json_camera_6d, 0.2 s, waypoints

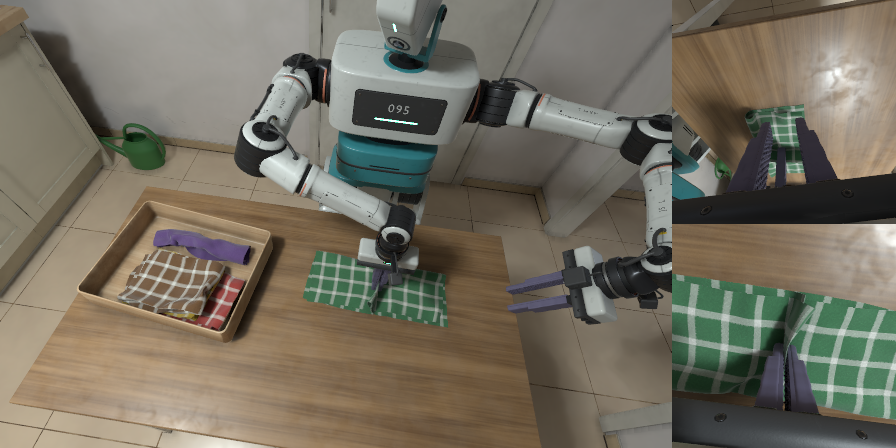R 106 155 872, -6 59 80, -98 -17 5, 3. L 381 160 723, -53 36 77, -17 84 -51, 31. Base. Camera 800, 6 -59 -80
{"right": {"position": [0.106, 0.155, 0.872], "rotation": [-0.164, 0.789, -0.592, -0.984, -0.169, 0.049], "gripper": 0.003}, "left": {"position": [0.381, 0.160, 0.723], "rotation": [0.829, 0.406, 0.384, -0.174, 0.841, -0.512], "gripper": 0.031}, "base": [0.000, 0.000, 0.000]}

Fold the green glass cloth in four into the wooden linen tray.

{"right": {"position": [0.105, 0.154, 0.871], "rotation": [-0.164, 0.791, -0.590, -0.984, -0.170, 0.046], "gripper": 0.001}, "left": {"position": [0.381, 0.160, 0.723], "rotation": [0.828, 0.406, 0.386, -0.174, 0.842, -0.512], "gripper": 0.031}, "base": [0.000, 0.000, 0.000]}
